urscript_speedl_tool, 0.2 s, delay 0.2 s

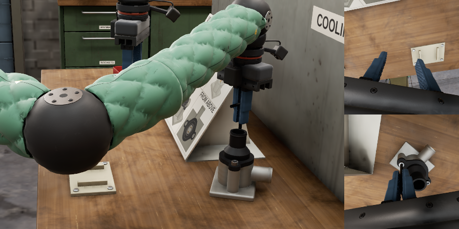R 158 406 1109, 0 100 0, 65 0 -76, 6. L -75 341 1186, 0 100 0, -20 0 -98, 56. Base. Camera 543, 1 34 94, 100 -4 0

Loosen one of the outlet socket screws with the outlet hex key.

speedl(in_tool([-0.002, -0.003, -0.017, 0.01, 0.00, 1.93]), a=5) # right
rq_move(255) # right
speedl(in_tool([0.000, 0.000, 0.000, 0.00, 0.00, 0.00]), a=5) # left
rq_move(125) # left
set_base([0.000, 0.000, 0.00])
